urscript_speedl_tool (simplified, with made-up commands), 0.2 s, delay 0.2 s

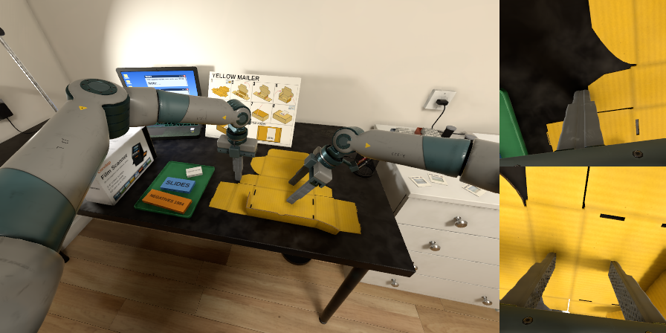R 149 540 512, -47 88 10, -21 0 -98, 78. L -43 547 593, -1 100 0, 97 1 -23, 0. Base. Head 12 40. Camera 559, 0 64 77, 100 0 0

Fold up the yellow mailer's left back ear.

right: speedl(in_tool([0.000, 0.000, 0.000, 0.00, 0.00, 0.00]), a=5)
right: rq_move(98)
left: speedl(in_tool([-0.002, 0.006, -0.044, 0.00, 0.00, 0.00]), a=5)
left: rq_move(254)
set_base([0.000, 0.000, 0.00])
set_head([0.00, 0.00])
